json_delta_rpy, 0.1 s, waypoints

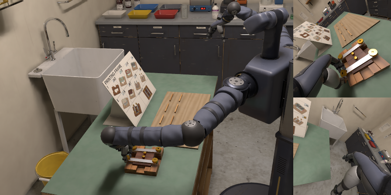R 538 -247 293, 0 0 -100, 100 0 0, 96, tips 15 -12 123, 21 106 124, 4 106 125, -13 107 122, -28 104 102. L 310 649 58, 0 0 -100, -59 80 0, 17, tips 15 -31 124, 24 -64 126, 5 -62 125, -10 -43 56, -22 -42 51. Base. Camera -607 1228 966, 68 -54 -50, -65 -75 -8

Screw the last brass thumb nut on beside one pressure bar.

{"right": {"position": {"x": 0.0, "y": -0.1, "z": 0.4}}, "left": {"position": {"x": -0.8, "y": -1.3, "z": -0.2}, "rotation": {"roll": -0.2, "pitch": 0.4, "yaw": -52.6}, "grip": 0.02, "thumb": {"thumb_x": -0.6, "thumb_y": -11.8, "thumb_z": -3.3}, "index": {"index_x": -0.9, "index_y": 5.9, "index_z": -1.5}, "middle": {"middle_x": 0.4, "middle_y": 8.7, "middle_z": -3.4}, "ring": {"ring_x": 0.1, "ring_y": 0.4, "ring_z": -0.1}, "little": {"little_x": 1.0, "little_y": 1.8, "little_z": 1.7}}, "base": {"forward": 0.0, "left": 0.1, "turn_left": 0.0}}
